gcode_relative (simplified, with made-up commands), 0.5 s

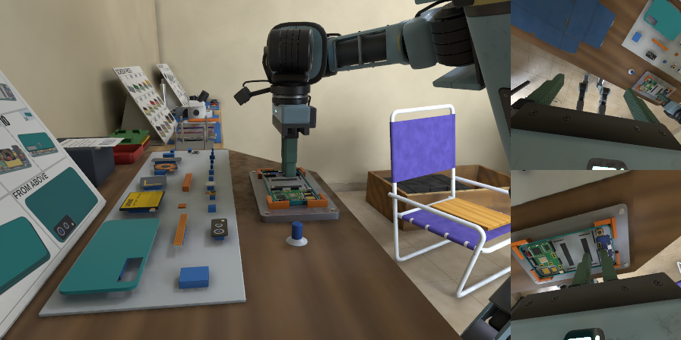R 388 -318 31, 0 0 -100, -26 -97 0, 19. L 500 73 284, 0 0 -100, 0 -100 0, 110. Base. Camera 669 261 226, -33 -90 -30, -94 35 -1

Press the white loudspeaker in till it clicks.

T1 G91 G1 X0.2 Y-0.1 Z-2.9
